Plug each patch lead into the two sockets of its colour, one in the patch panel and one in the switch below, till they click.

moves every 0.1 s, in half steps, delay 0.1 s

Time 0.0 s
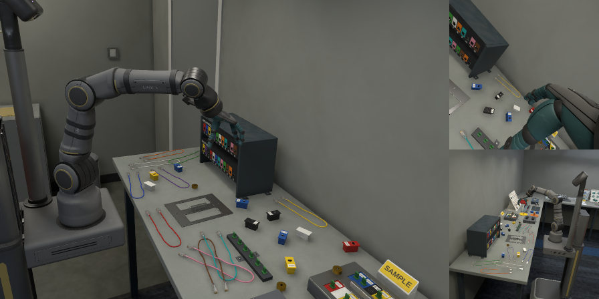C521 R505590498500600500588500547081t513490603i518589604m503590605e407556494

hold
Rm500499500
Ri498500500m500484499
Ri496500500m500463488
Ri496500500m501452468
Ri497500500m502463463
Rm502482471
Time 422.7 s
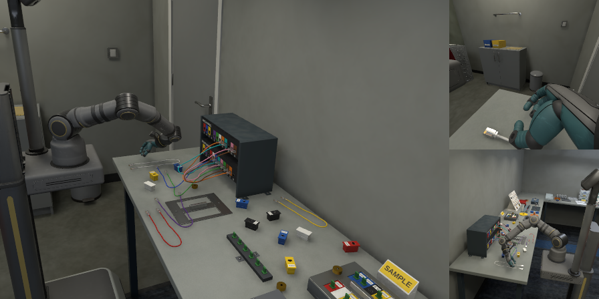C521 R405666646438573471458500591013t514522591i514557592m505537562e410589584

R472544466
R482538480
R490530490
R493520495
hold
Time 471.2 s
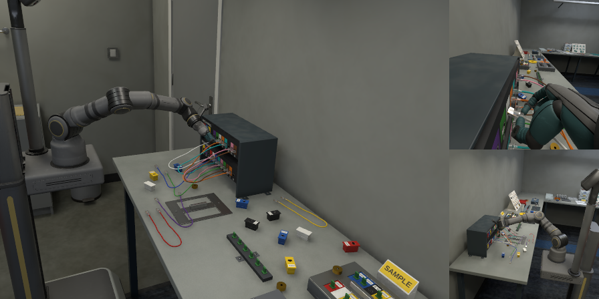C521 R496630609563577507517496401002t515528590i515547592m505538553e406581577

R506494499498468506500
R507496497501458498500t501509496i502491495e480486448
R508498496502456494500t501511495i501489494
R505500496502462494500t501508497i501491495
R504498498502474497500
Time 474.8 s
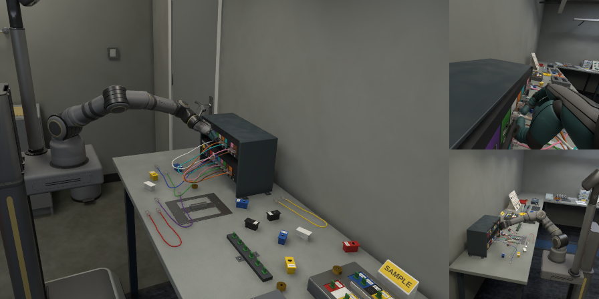C521 R499629609565576510535483408001t514528590i515547592m505538553e404580574

R517504507
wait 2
R506504502
R499502497
R496502495
hold
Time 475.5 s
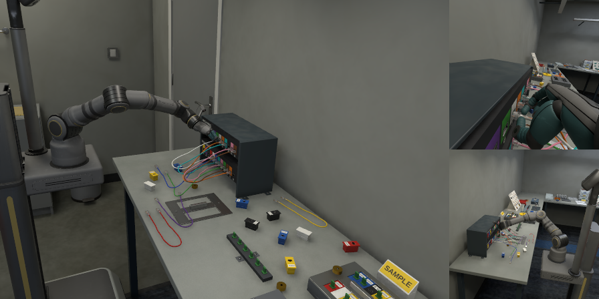C521 R499629609565575511536482408001t514528590i515547593m505538553e404579573

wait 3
R501502498
Rt501513493i503487492
R503502499t500505498i501495498
Rt500499500i500501500
Rt500498500
Rt500497500i500503500
Rt500497500i499504500
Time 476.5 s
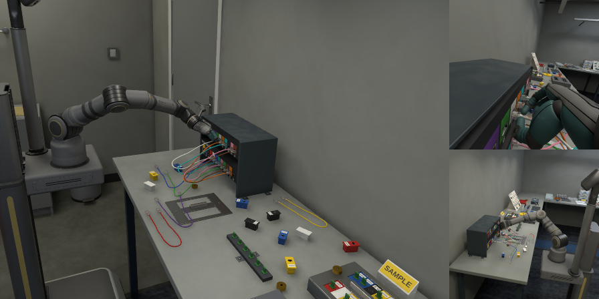C521 R498629608565576511535482408002t515527590i515547592m505538553e404579573

Rt500495500i499508500m500500502
Rt500498500i499509500m500499505
Ri499509500m500500505
Rt500501500m500500505
Rm500500505
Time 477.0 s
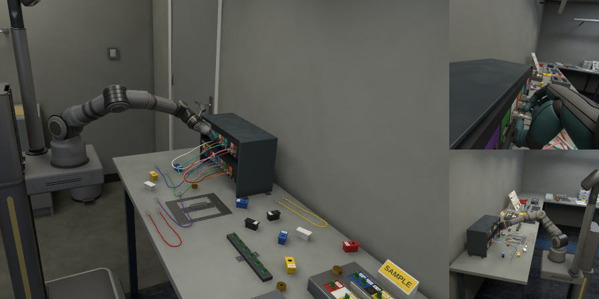C521 R498629609565575510535482408010t515524590i515555591m505537557e404579573

hold
Rm500500503
hold
R501500498500500500500i499502501m500500501
Ri499501501
hold
R497494498
R491480496i500501501
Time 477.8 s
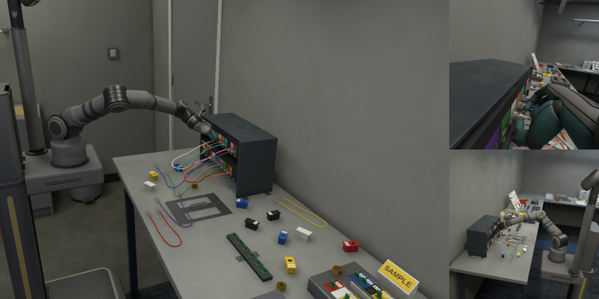C521 R498629608565575510535482408009t515524590i514556591m505537562e404579573

R473464494500498500500t500498500i499503501e480476479
R450450492500496500500i500501500
R426452495502484501500
R408470503503470502500i500499499
R397498519505448506500t500499500e417444431
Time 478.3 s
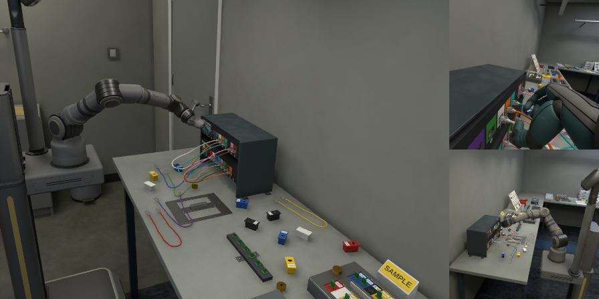C521 R488621608564575515542483411012t515523590i514558592m505537562e395570566

R392530540506428509500i500499500e416462421
R389548555506414512500e423482418
R391558563508408510500e433502420
R392558569508406510500e444518423
R391560573509402511500e457530429
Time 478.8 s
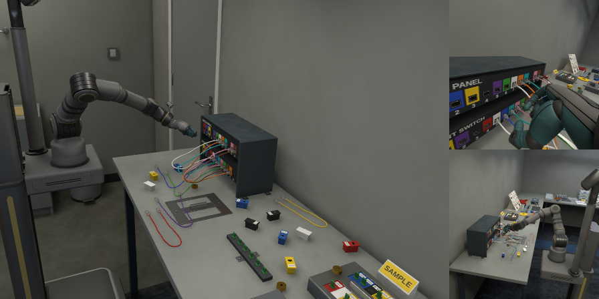C521 R466629618541577548583490445012t514522590i514557592m505537562e381566551

R391560573509402511500
R394558573509402511500
R398556571510406510500
R404556570510410510500
R418548560509422508500
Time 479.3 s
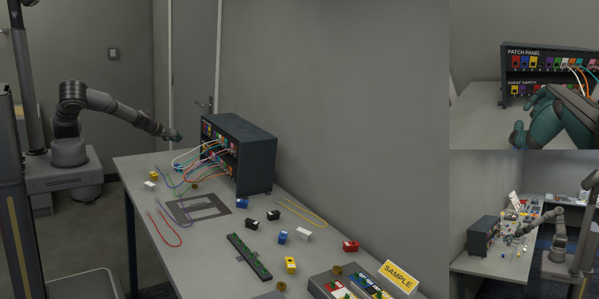C521 R443641634497575566600498507012t514522590i514557592m505537562e378571544

R438536545507440507500
R462522527504462505500
R481512514502480504500
hold
hold
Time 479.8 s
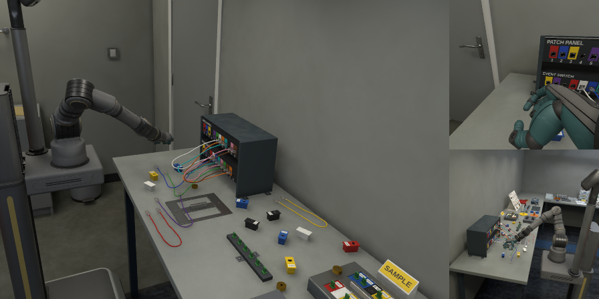C521 R434646640476573564594500534012t514522590i514557592m505537562e381570548

hold
hold
R507518483500498500500
R515538464
R524562444500496500500
R529576433500496500500
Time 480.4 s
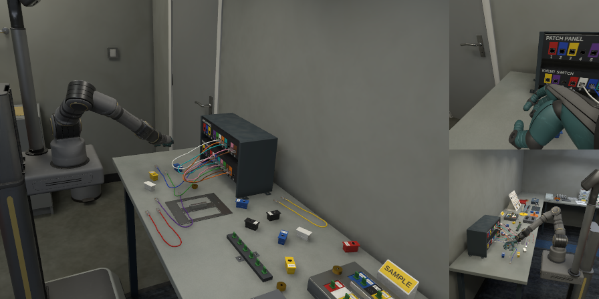C521 R436651635475573564593500536012t514522590i514557592m505537562e382573545

R532584425500494500500
R530586424
R528582432498496499500
R521576444498496499500
R513566467
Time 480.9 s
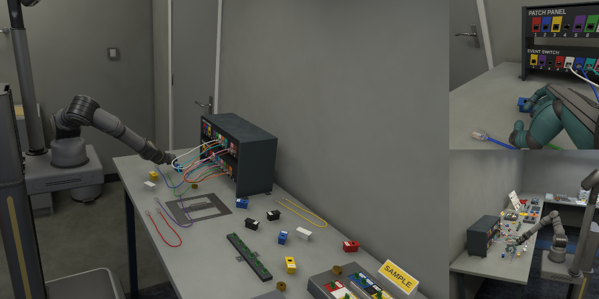C521 R441666622474573563592500538012t514522590i514557592m505537562e385582541

R505554486
R500540500
R499528504
R498516506
hold
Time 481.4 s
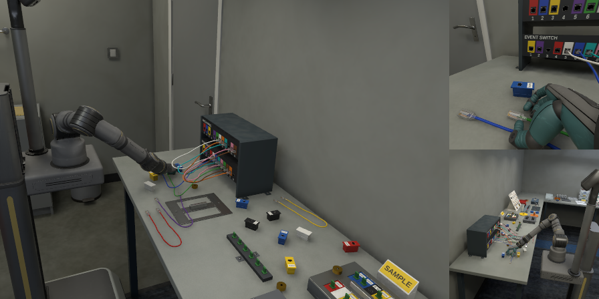C521 R442675620473573563592500539012t515522590i514557592m505537562e388591538

R499504502
Rt500502500i501497500
Rt500505500i501495500
hold
Ri500495500
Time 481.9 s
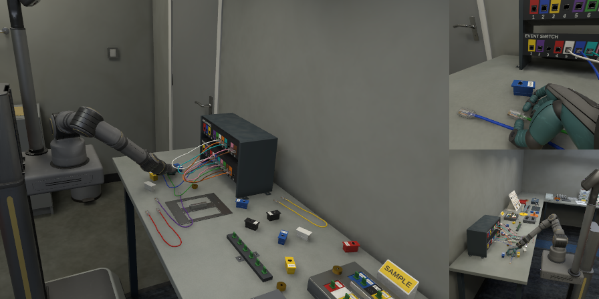C521 R442676620473573563592500539007t516525590i515553592m505537562e388591538

Ri500495500
Ri500495500
Rt499502500i501495500
Rt499503500i500497500
Rt499502499i500497498
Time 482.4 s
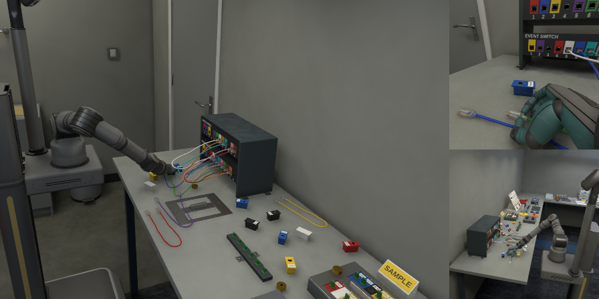C521 R442676620473573563592500539003t516526590i516547592m505537562e388591538

Rt500509496i502491495m500500498
Rt501515492i503486491m500500497
Rt501516492i503485491
Ri502485490m500500497
Rm500500497
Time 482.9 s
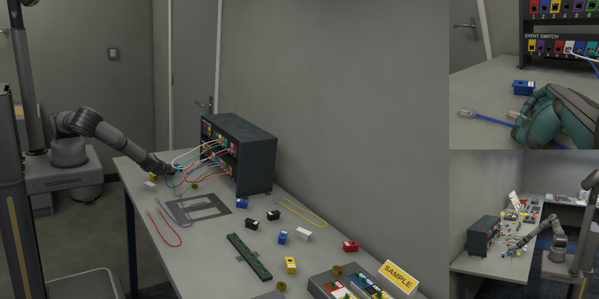C521 R442676620473573563592500539002t516527590i516547592m505537559e388591538

Rt501517491
Rm500500497
hold
hold
R502486501m500500498
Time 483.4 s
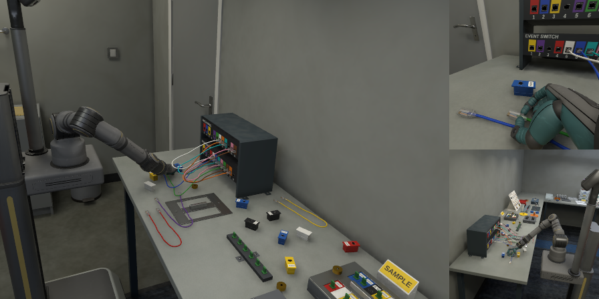C521 R442676620473573563592500539002t516527590i515547592m506537555e388591538

R502466501
R504434501503504499500
R506406499503508499500t501513493i503487492m500501498
R509378497504516498500t500508496i502491495
R512360496505522496500e432400521
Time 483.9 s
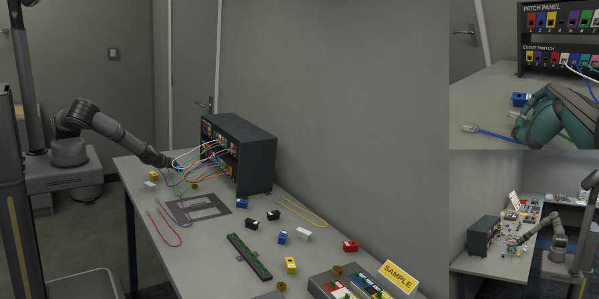C521 R443662619476573564593499536002t515527591i516547592m506538553e383581540

R515350496506526495500t500510495i502490494e422398529
R515346496508528496500t501512495i501489493e416402537
R517342497508530496500t501513494i501487492
R517340497508532496500t502515492i503486490
R519354496509536494500t502516491i503484489
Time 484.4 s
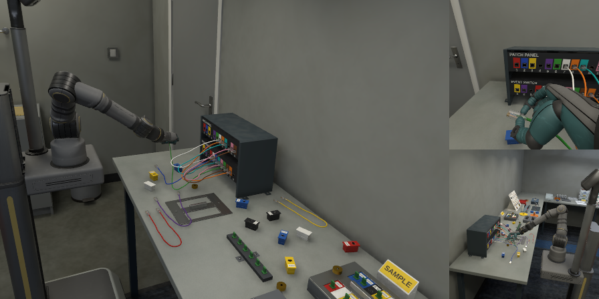C521 R447631618492570571599495516002t515528591i516547593m506538552e366560548

R524376497512544494500t502517490i503484488
R532412495517556490500
R539444493518568488500t502517491e501584396
R544472489519578486500e549628371
R547488488519586486500e584618410
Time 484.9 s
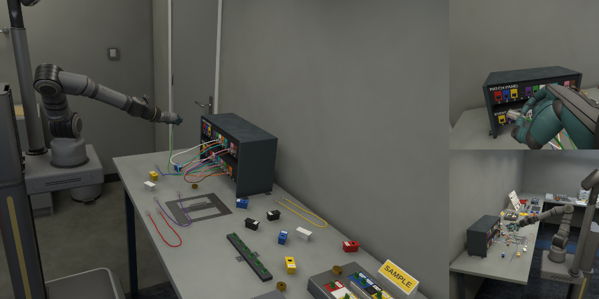C521 R454613618525563573597489477002t515528591i516547592m506538552e359564541

R550496491520590485500e605580470
R552500495521590483500
R553504497521590483500
R553512497521590483500
R551524496520586482500e626508606
